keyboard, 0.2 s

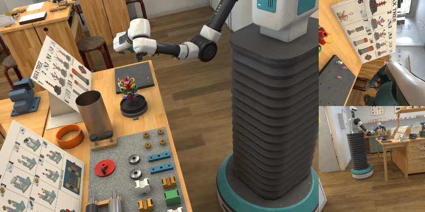R -242 596 1205, 5 71 70, -100 0 7, 13, tips 15 27 124, 15 67 125, 7 44 74, -10 40 66, -21 39 60. Base. Camera 1657, -10 60 79, 99 16 0

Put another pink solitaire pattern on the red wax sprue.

> s4 B 0 1 0.1
